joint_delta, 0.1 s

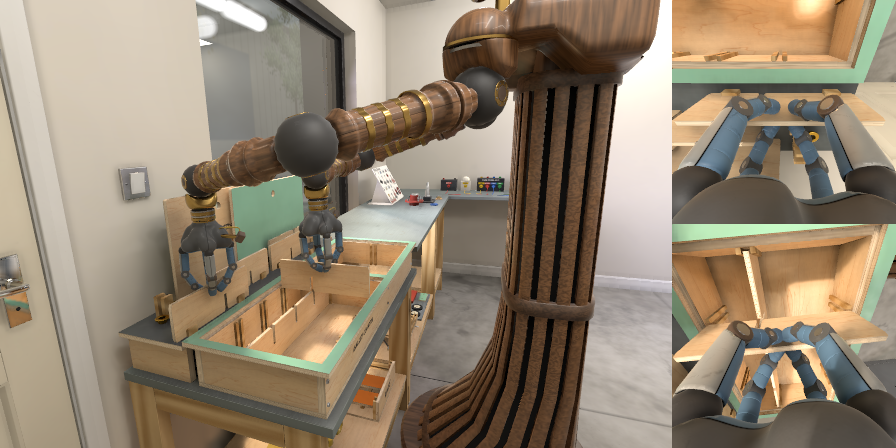R joints 4 71 -95 96 74 -87 -37, 506 190 79, -6 1 -100, -64 76 5, 8, tips 0 -14 175, 12 -4 175, -1 13 175, -12 3 175. L joints 59 79 -99 85 80 -80 -17, 726 442 88, 0 0 -100, -70 71 0, 24, tips 0 22 179, 22 0 180, 0 -22 180, -22 0 179. Torso joints 398. Base. Camera 70 1174 452, 36 -91 -22, -93 -36 -3

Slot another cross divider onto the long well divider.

R499495489492494513497492t493525481i463524467m515458459r536477469 L499499499500498500501491t500495499i495500499m500505499r505500499 T502 B500500500
